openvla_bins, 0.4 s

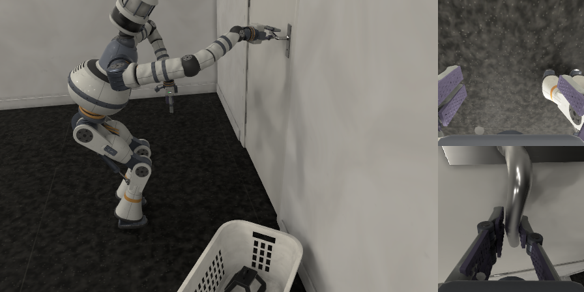R 257 -527 1844, 78 -19 60, -14 88 45, 20. L -287 -227 2357, 1 85 52, 18 51 -84, 120. Camera 1533, -1 -85 -52

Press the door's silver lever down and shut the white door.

128 127 128 129 128 128 127 128 128 128 128 128 128 255
